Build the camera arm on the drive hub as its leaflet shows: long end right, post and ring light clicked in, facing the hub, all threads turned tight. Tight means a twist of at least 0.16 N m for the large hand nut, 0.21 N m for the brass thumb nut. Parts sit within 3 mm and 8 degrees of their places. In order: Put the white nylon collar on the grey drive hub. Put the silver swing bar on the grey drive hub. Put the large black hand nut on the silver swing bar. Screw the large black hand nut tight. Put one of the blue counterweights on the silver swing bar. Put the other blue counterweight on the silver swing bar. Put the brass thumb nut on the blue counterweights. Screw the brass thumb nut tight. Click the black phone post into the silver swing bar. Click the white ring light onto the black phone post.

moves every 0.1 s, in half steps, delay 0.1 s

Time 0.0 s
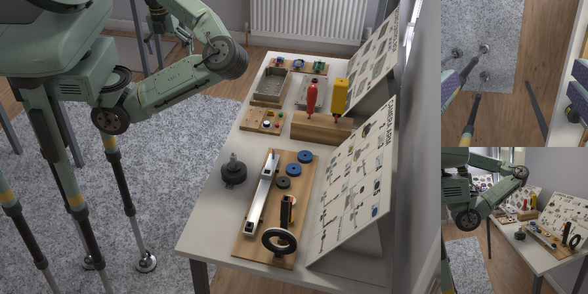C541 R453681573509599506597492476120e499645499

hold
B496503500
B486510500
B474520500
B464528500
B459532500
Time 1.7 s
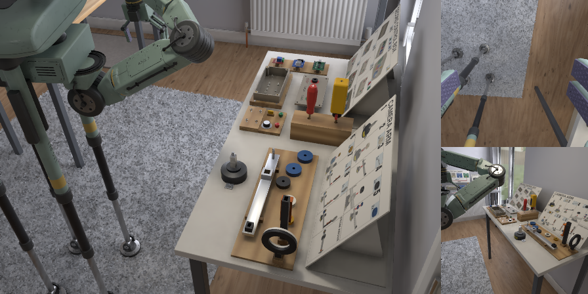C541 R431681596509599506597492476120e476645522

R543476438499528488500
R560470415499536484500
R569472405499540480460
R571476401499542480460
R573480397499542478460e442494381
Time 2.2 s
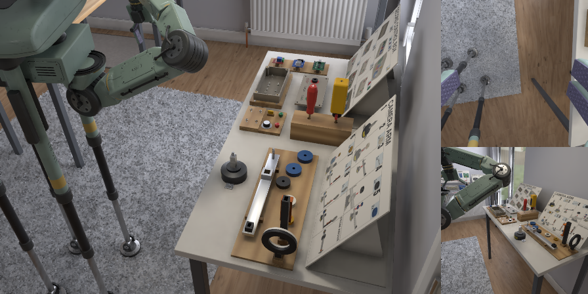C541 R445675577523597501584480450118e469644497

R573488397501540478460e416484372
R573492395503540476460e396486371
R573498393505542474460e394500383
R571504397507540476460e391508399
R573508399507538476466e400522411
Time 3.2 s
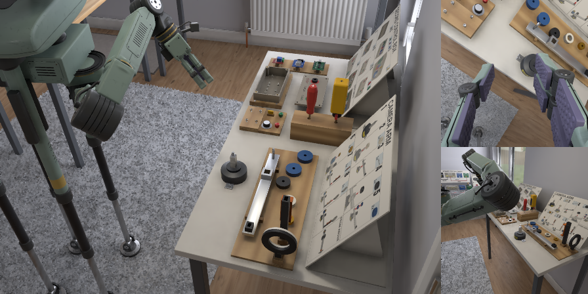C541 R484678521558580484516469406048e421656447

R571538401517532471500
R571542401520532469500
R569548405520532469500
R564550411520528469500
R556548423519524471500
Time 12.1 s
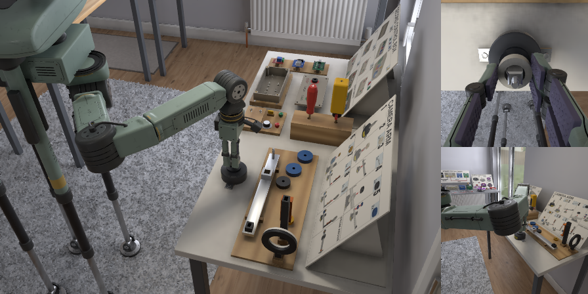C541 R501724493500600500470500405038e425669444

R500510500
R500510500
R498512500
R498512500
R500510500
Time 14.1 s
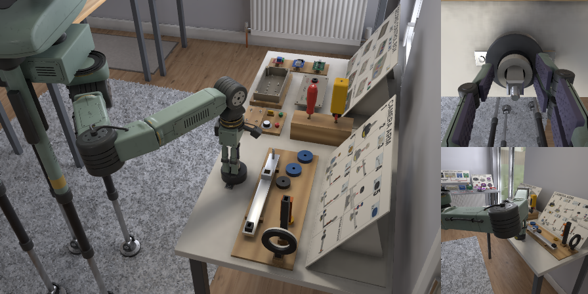C541 R501729493500600500470500405049e424671444

R539446482
R565456473500500500495
R584472466
R586492464
R570512469
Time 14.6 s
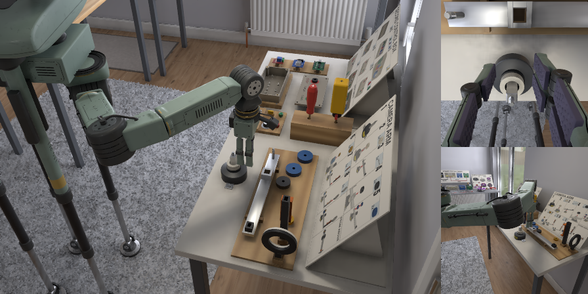C541 R516717486500600501470501405044e436666450

R549524478
R527520489
hold
hold
R500500500498500500500
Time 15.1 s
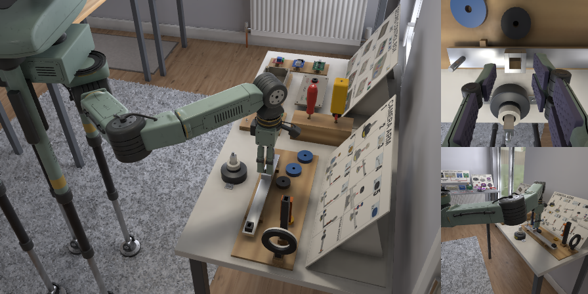C541 R525721482500600500470500405044e440668452

hold
R500504500
R498518498
R500534498
R500540500
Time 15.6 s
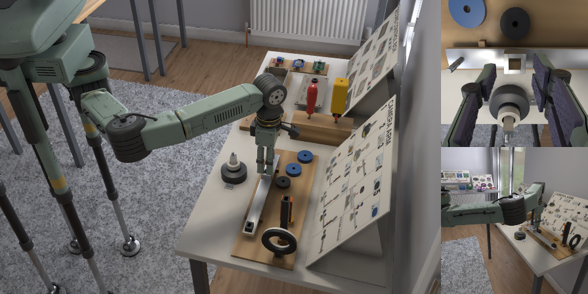C541 R525723482500600500470499405044e441670451

R500536500
R500526500
R500516500
hold
R500502500
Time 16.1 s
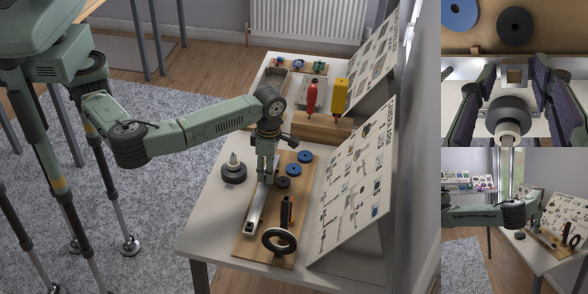C541 R525731482500600500470500405044e440673451

R500500500500500500474
hold
hold
hold
hold
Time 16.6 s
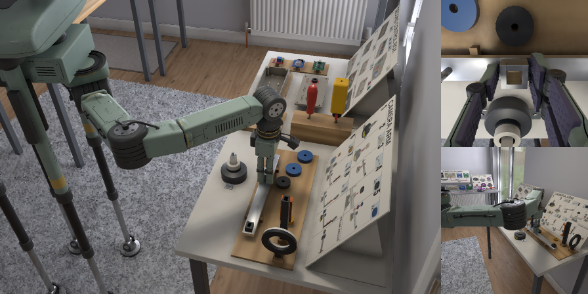C541 R525731482500600500470500405033e440673451

hold
hold
hold
hold
hold
R498474502
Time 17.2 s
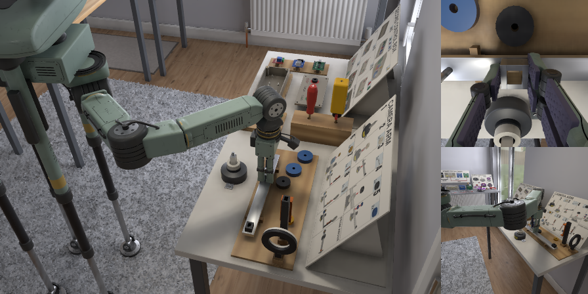C541 R525731482500600500470500405029e440673451

R494448504e498482502
R484426507
R471420513
R455426520
R439438525
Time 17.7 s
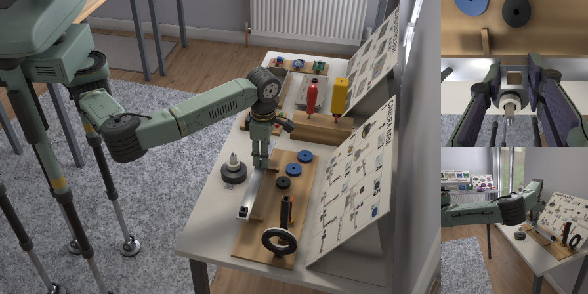C541 R520715484500600500469500405029e438667451

R426460530
R424480532
R437504527
R455520518
R477516511
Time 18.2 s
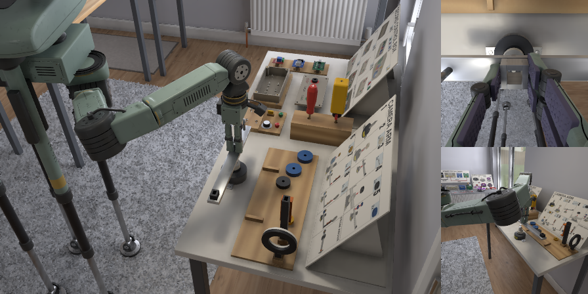C541 R502710492500600500470500405029e425662446

hold
hold
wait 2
R500500498
R500502498498500502500
R500504500
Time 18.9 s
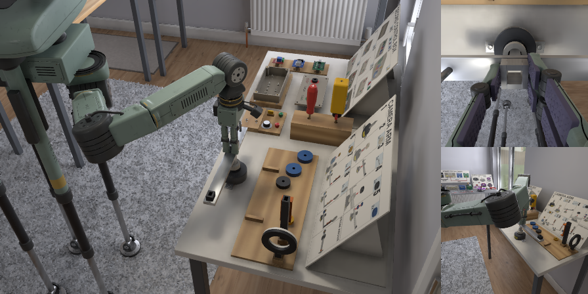C541 R501711493500600500470500405029e425663446

R500506500
R500510500498500500500
R500510500
R500510500
R500508500
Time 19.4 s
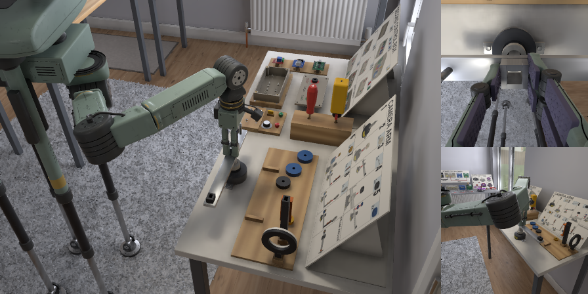C541 R501714493499600500470499405029e425663446

R500508500
R500510500
R498510500
R500510500
R500510500
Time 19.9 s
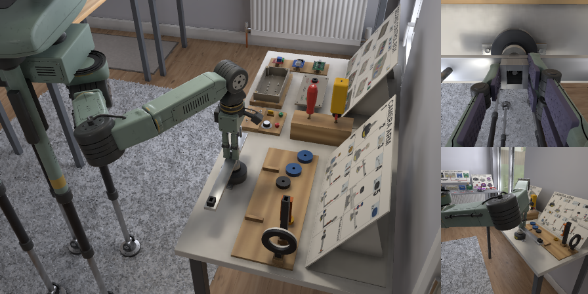C541 R501717493499600499470499405029e425665445

R500508500
R500508500
R500508500
R500510500
R500510500
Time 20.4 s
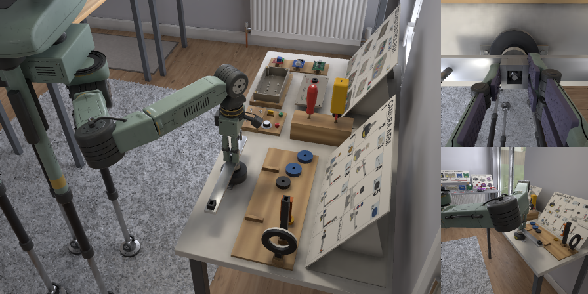C541 R501720493499600499470499405029e425666445

R500510500
R500510500
R500506500
hold
hold
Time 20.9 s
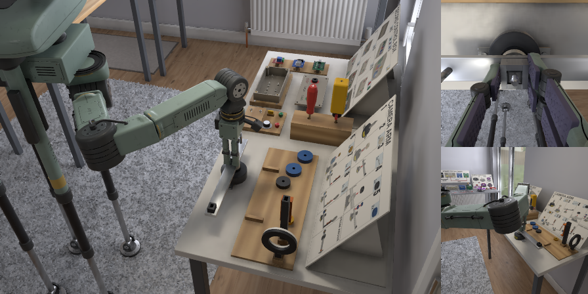C541 R501723493499600499470499405029e425667445

R500502500500500500514
hold
hold
hold
hold
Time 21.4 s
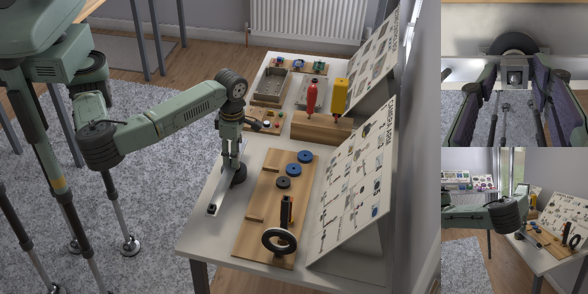C541 R501723493499600500470499405043e425668445

hold
R502478498500482500500
R508458496500462500507
R522456493500444500500
R537468488500432500500
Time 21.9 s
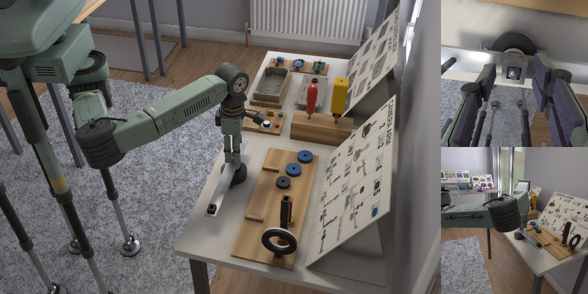C541 R502717492500600499488499401047e425666445

R549484480500428500500
R559496477500428500500
R567510473500428500500
R571520471500426500500
R571528471500426500500
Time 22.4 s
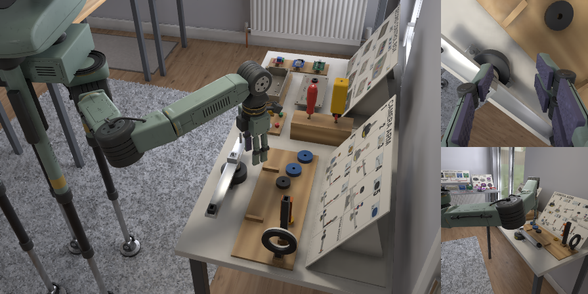C541 R520716485499600500559501419051e438670450

R569534471500426498500
R561538475498428498500
R553540479498426498500
R539538484500426498500
R527532489500430498500
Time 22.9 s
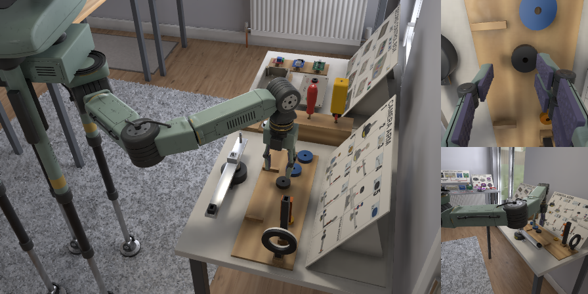C541 R535725479499600500597501476051e449677456

R512518495498456498500
R504506498
hold
hold
R500516500
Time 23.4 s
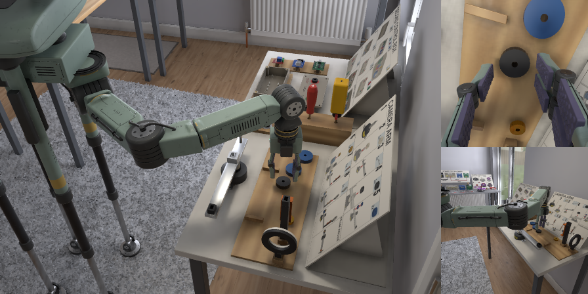C541 R536728479500600499600500495051e450678456

R498530500
R498536498
R500532498
R500522500
R500512500
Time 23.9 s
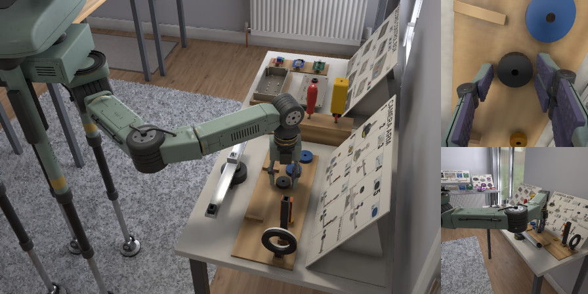C541 R536736478500600499600500495051e449682455

R500504500
Re502512500
R500500500502500500478
hold
R500500500500500500500
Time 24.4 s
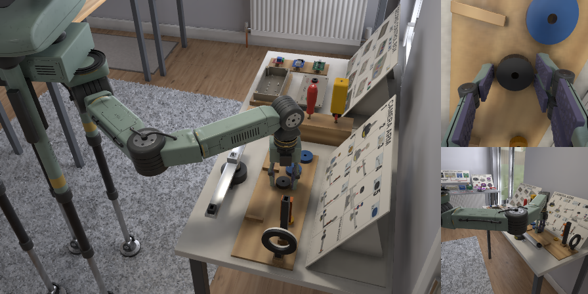C541 R536736478500600500600500495046e449683455

hold
hold
R500500500
hold
hold
R496472502500482500500
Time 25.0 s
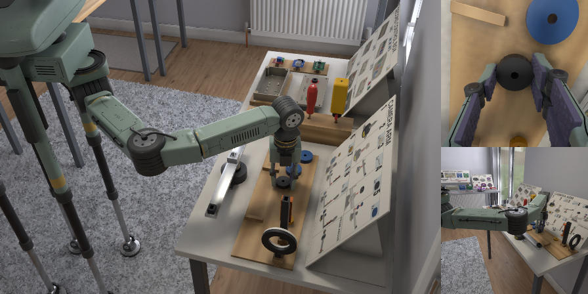C541 R536736478500600500600500495039e449683455

R492442504500460500500
R478424509500444500500
R463422514500434500500
R451428520500428500500e469450486
R441438523500428502500e457446484
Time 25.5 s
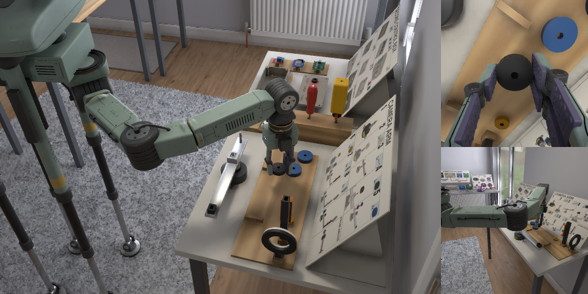C541 R530720481501600500592499540039e444673453

R433450527500428502500e451446484
R429462529500428502500e449454483
R429474529502428502500e453478482
R431486527502428504500
R439498525500428502500e465496486
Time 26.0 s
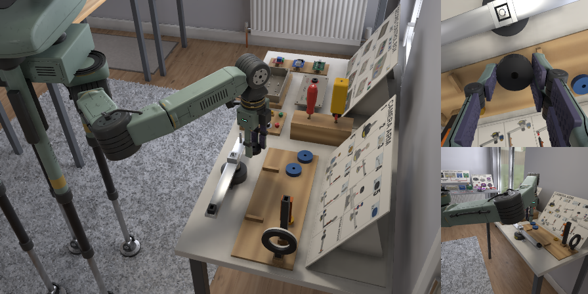C541 R512708488501600499545500589039e431664448

R449508522500428502500e466488490
R461520516502428502500e475506489
R474528509502432502500
R490520504500460502500
R498508502500486500500
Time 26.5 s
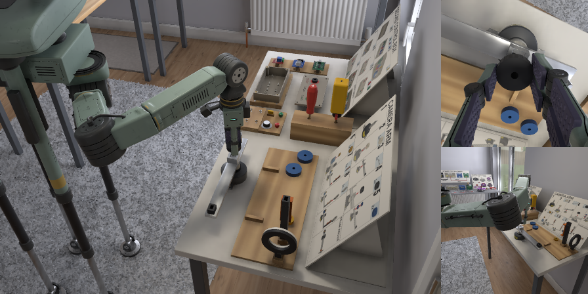C541 R501713492500600500483500599039e425667445

R500500502
hold
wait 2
R500502500
R500506500
R500510500
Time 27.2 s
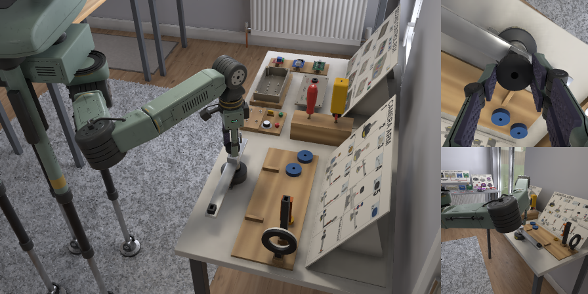C541 R501713492500600500481500598039e425667445

R500512500
R500512500
R500510500
hold
hold
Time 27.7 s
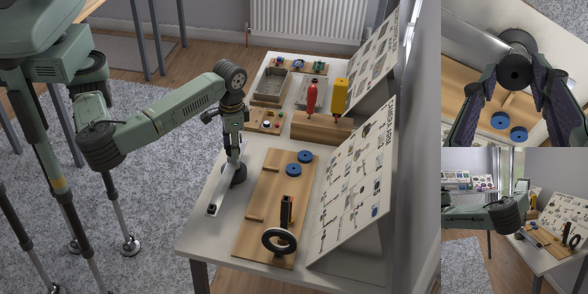C541 R501716493500600500481500598039e425668445

R500502500500546500500
R498502500500592500500
R498502500500608500500
R498502500500608500500
R498502500500610500500
